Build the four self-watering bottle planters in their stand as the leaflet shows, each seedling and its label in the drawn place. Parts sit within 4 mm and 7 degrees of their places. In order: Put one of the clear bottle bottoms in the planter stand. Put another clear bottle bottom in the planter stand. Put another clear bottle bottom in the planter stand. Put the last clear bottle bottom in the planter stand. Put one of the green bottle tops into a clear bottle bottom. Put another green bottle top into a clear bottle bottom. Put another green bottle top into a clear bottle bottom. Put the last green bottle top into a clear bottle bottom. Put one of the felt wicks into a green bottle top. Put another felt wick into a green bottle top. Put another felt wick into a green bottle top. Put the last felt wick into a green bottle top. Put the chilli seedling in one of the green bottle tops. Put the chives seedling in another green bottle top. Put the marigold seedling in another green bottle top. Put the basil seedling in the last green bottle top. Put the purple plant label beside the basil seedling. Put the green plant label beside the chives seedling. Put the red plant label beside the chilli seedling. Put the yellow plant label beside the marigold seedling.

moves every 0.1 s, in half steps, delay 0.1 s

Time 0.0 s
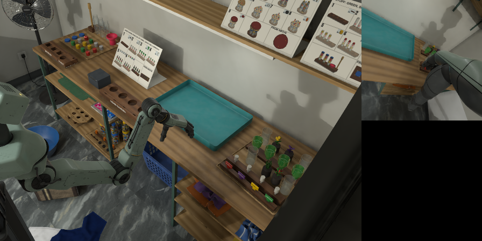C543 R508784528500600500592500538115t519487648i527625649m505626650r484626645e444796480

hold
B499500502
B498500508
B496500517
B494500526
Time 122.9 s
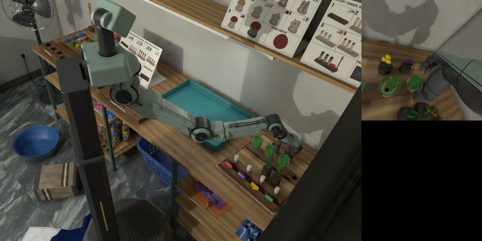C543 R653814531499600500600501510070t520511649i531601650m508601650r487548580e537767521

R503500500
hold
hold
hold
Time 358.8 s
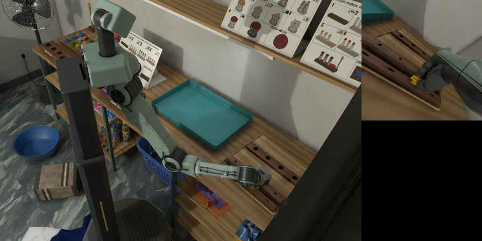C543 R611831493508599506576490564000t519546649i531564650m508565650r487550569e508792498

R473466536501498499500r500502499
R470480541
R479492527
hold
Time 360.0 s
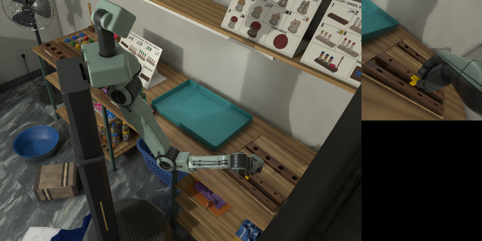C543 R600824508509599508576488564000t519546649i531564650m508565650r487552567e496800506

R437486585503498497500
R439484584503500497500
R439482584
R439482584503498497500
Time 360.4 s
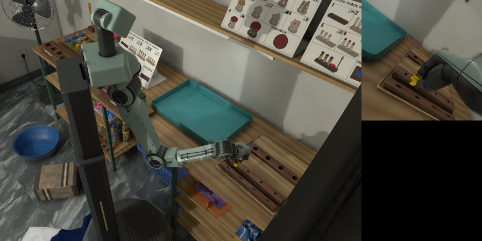C543 R586820526512599509575485564000t519546649i531564650m508565650r487552567e482806514

R439484584
R437484582504500499500
R437486582504500499500
R436488584
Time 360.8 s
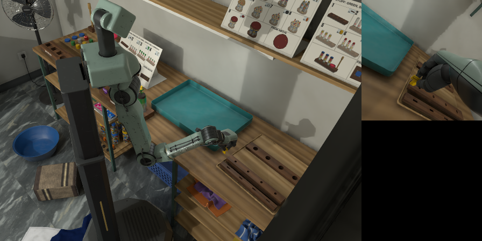C543 R572816545514598510575483564000t519546649i531564650m508565650r487552567e469809519

R436490584503498497500
R434490582
R433492581504500499500
R432494579504500499500t501510496m500495498
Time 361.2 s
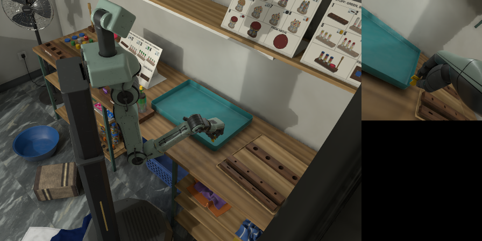C543 R557814564516598511574481564000t519546649i531564650m508565650r487552567e456810519

R432494577504500499500
R432496574503500497500
R431498569503498497500
R432498565504498499500
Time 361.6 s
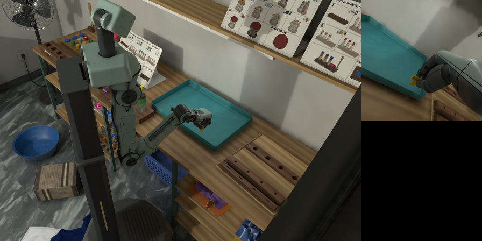C543 R541813581518598513574478563000t519545648i531563650m508565650r487552567e448810515

R435498560504498499500
R435500557
R434502553504498499500
R433500551
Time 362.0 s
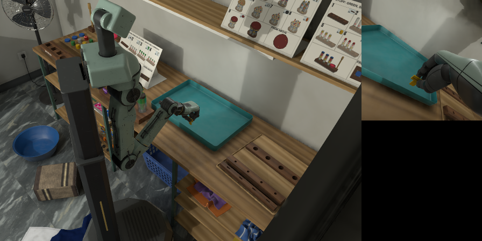C543 R526812594519597515573476563000t519545648i531563650m508565650r487552567e445809509

R430502548501498499500
R430502545501498499500
R428504542503498500500
R425504539503498500500
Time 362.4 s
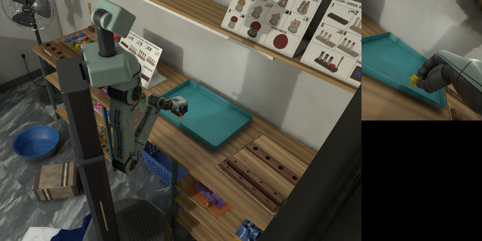C543 R513813603521596516573474564000t519545648i531563650m508565650r487552567e447809506

R424506535501496499500
R422506531501496499500
R421506529503496500500
R418508526503496500500
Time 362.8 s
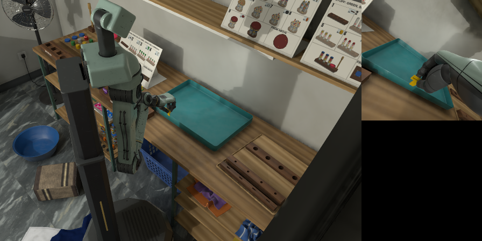C543 R493814612523596518571471564000t519545648i531563650m508565650r487552567e453809504

R416510524
R413512521500498500500
R410512520501496499500
R406516522
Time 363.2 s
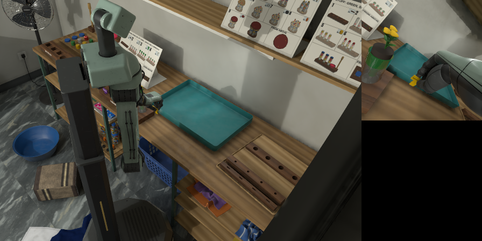C543 R477815616524595520570469565000t519545648i531563650m508565650r487552567e456809506

R403522522500498500500
R403526524500498500500
R404528526501498501500
R421526524500498500500
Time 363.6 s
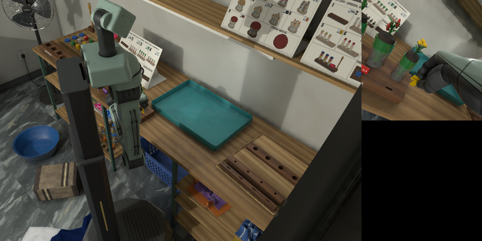C543 R452821622525594522568466565000t519545648i531563650m508565650r487552567e456810516

R444520519500498500500
R471512510
R491504502
hold
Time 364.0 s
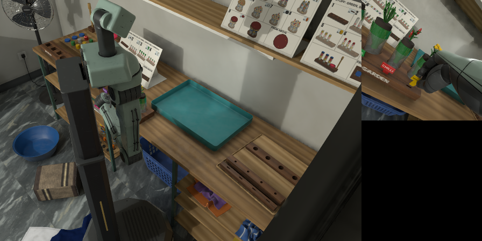C543 R442824625526594523567465565000t519545648i531563650m508565650r487552567e453810520

hold
hold
hold
hold
R503506503
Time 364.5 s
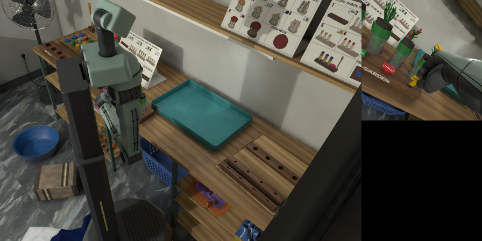C543 R442824625525594523567466566000t519545648i531563650m508565650r487552567e453810520

R503512506
R501512504
R501510501
R500510500500502500500
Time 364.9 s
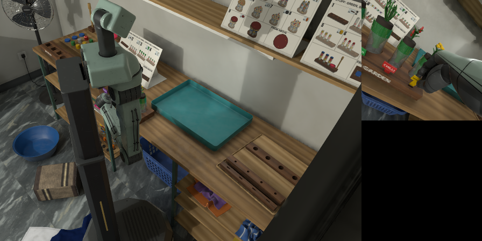C543 R442826626525594523567466566000t519545648i531563650m508565650r487552567e453810520

R500508500
R500508500
R500508500
R500506500
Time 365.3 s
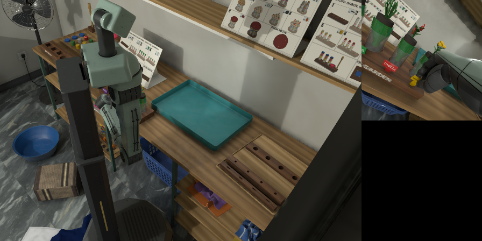C543 R442828626526594523568466565000t519545648i531563650m508565650r487552567e454810520

R500502500
hold
hold
R503504503
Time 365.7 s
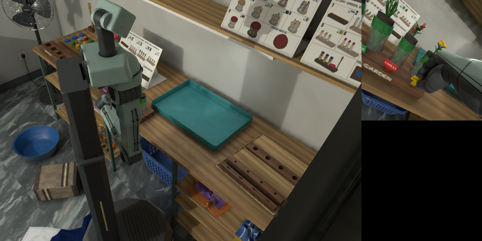C543 R442829626526594523568466565000t519545648i531563650m508565650r487552567e454810520

R505510506
R507514507
R505514506
R503514503
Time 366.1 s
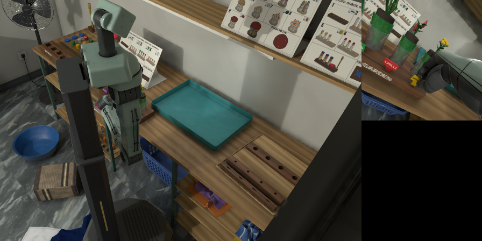C543 R444831627525594522568466565000t519546648i531564650m508565650r487552567e454810520

R501512501t501507498i498496499m500496498
R500508500t501502499i499499499m500499499
R500504500t500499500i500500499m500501500
Ri501500500
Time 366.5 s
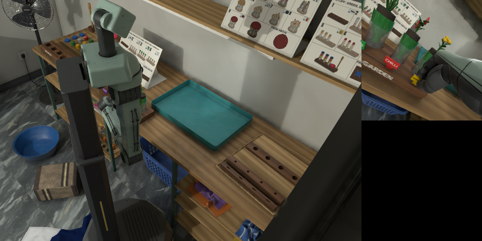C543 R444833627525594523568466565001t519545648i531565650m509566650r487552567e454810519

Rt500499500i500501500
Rt500499500i500501500m500501500
Rt500497500i500503500m500503500
Rt500495500i500504500m500505500
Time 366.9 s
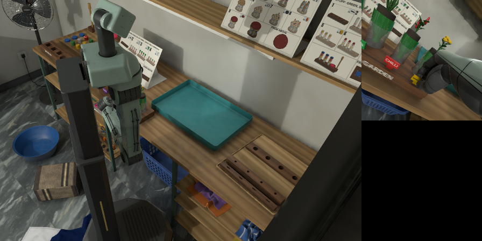C543 R444833627525594523568466565004t519543648i532567650m508567650r487552567e454810519

Rt500496500i500504500r500499502
Rt501499501i500504500m500503500r500498506
hold
Ri499501500r500499506
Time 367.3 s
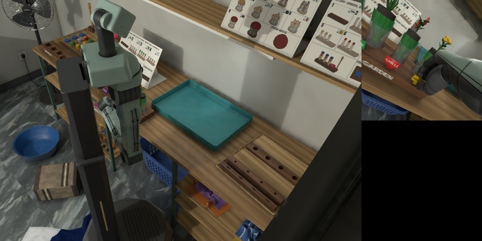C543 R444833627525594523568466565012t519540649i532571650m508572650r487550572e454810519

Rr500499506
Rr500499505
Rr500499503
R500496500
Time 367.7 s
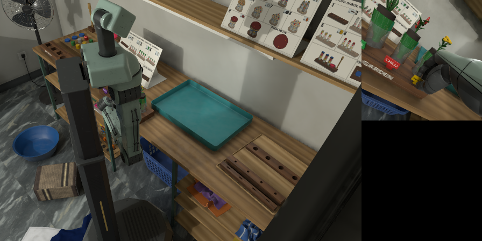C543 R444833627525594523568466565012t519540649i531572650m508572650r487549578e454810519

R500478500
R496456496
R481446479
R465444465t500499500i500501500m500501500r500500501
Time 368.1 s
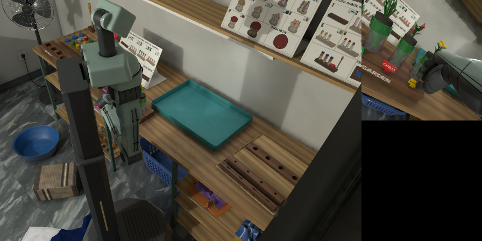C543 R442825625525594523568466565012t519541649i531572650m508572650r487549579e453810520

R452454454t500496500i500504500m500504500
R447466451t500492500i500508500m500508500
R455478457t500490500i500510500m500510500
R469486469t500489500i500511500m500511500
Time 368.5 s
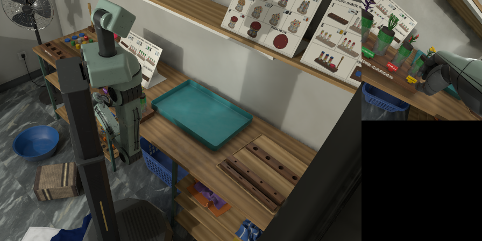C543 R432817615526594524568465565026t519533649i531579650m508579650r487549579e452810521

R485494484497500500500t500489500i500511500m500511500
Rt500491500i500508500
Ri500505500
hold
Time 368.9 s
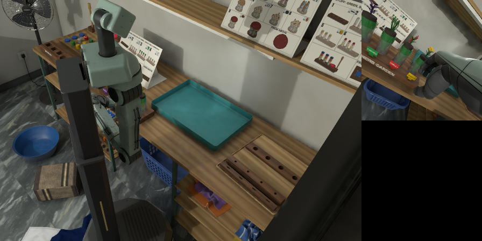C543 R430816613526594523568466565049t519522649i531590650m509590650r487549579e452810522

hold
hold
hold
hold
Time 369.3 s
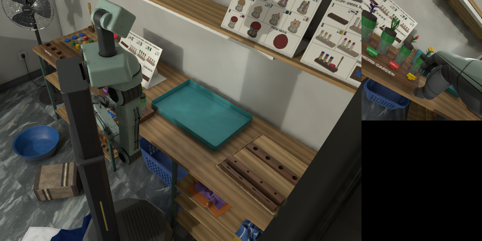C543 R430816613526594522568466565050t519521649i531591650m509590650r487549579e452810522

hold
hold
hold
hold
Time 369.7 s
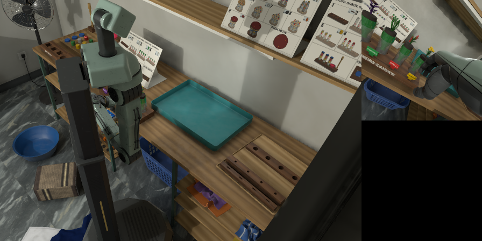C543 R430816613526594522568466565050t519521649i531591650m509590650r487549579e452810522

done
